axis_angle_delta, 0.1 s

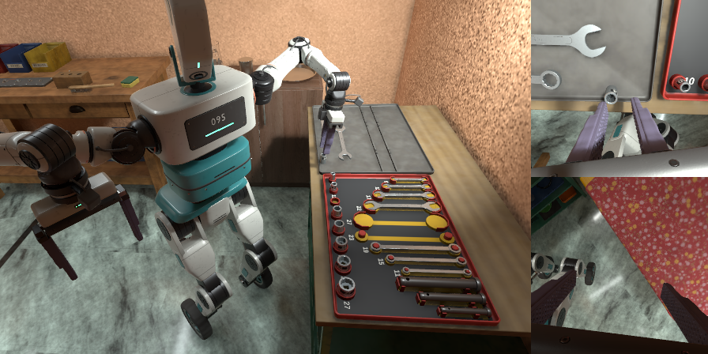R 298 -411 258, 0 0 -100, 0 -100 0, 128. L 220 400 84, -7 -10 -99, 81 -59 1, 36. Base. Camera 860 -439 787, -60 50 -63, 67 74 -5

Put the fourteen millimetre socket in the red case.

right position: 0.0 0.0 0.0
left position: -1.0 0.7 -1.4; rotation: -0.63 0.73 0.28 0.7
base: 0.0 0.0 0.0
